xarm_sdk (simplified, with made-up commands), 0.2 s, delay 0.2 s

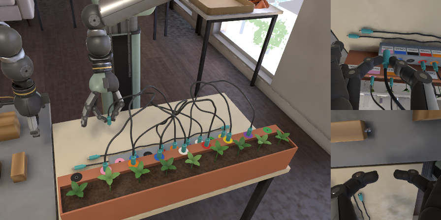R 449 -406 86, 0 -2 -100, -100 1 0, 24, tips 0 -21 129, 23 103 129, 0 20 131, -23 103 129. L 515 -182 133, 49 -4 -87, 3 100 -3, 7, tips 0 13 144, 23 -79 145, 0 -11 145, -23 -79 145. Base. Camera 1162 -278 711, -70 32 -64, 36 93 7
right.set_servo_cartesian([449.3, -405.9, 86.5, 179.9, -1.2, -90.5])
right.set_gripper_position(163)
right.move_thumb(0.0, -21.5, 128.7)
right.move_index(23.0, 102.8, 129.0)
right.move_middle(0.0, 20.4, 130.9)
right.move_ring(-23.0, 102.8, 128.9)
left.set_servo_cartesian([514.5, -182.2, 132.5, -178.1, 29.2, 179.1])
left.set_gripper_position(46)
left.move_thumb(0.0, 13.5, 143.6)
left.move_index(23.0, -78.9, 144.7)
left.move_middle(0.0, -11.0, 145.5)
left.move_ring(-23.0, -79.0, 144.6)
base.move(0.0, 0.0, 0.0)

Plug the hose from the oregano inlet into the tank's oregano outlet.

right.set_servo_cartesian([450.0, -404.9, 85.8, 179.8, -1.2, -90.4])
right.set_gripper_position(165)
right.move_thumb(0.0, -21.4, 128.7)
right.move_index(23.0, 102.9, 129.1)
right.move_middle(0.0, 20.3, 130.9)
left.set_servo_cartesian([601.1, -181.6, 123.6, -180.5, 30.2, 176.9])
left.set_gripper_position(0)
left.move_thumb(0.0, -12.5, 128.9)
left.move_index(23.0, -78.6, 144.8)
left.move_middle(0.0, 29.0, 117.5)
left.move_ring(-23.0, -78.7, 144.8)
base.move(0.1, -0.1, 0.0)
